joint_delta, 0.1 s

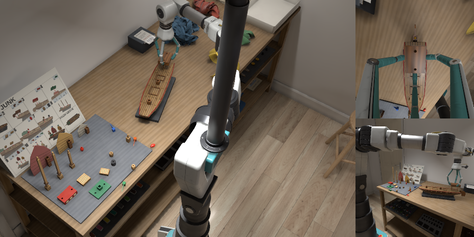R joints 78 74 -80 53 -92 85 -4, 506 -668 148, 1 0 -100, -95 30 -1, 61, tips 0 -37 199, 34 20 199, -29 17 199. Torso joints 405. Base. Camera -233 734 1524, 27 -59 -76, -89 -46 5

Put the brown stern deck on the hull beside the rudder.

R488498498496506487498485t500505498i492494499m504498499 B500500500
